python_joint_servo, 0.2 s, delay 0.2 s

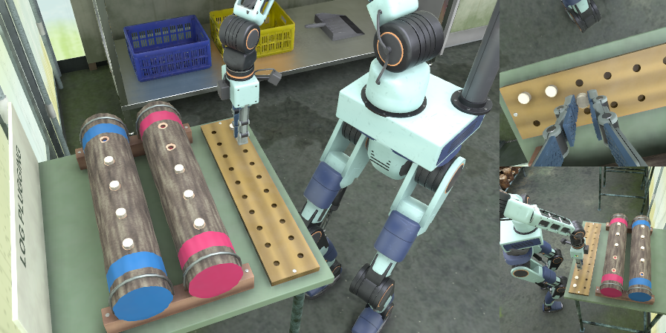R joints -79 -45 -115 131 -64 46 33, 278 -258 83, 1 -1 -100, 40 92 -1, 18. Torso joints 357. Base. Camera 893 420 887, -49 -51 -71, -72 69 0
arm.servo_j([-1.387, -0.794, -2.013, 2.292, -1.115, 0.803, 0.581])
arm.gripper.move(0.018)
torso.move(0.357)
base.move(0.000, 0.000, 0.000)

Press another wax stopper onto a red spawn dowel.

arm.servo_j([-1.493, -0.794, -1.906, 2.057, -0.929, 1.003, 0.489])
arm.gripper.move(0.000)
